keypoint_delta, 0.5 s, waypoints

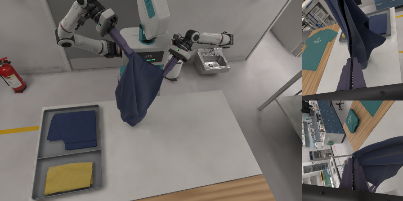R -38 542 608, 68 53 -51, -37 84 40, 3. L 159 780 717, -54 63 -57, -46 34 82, 3. Base. Camera 1194, 9 83 56, 99 -11 0

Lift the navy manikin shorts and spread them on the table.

R510525566448537482455526487 L553400548574530483564525492 B500500500
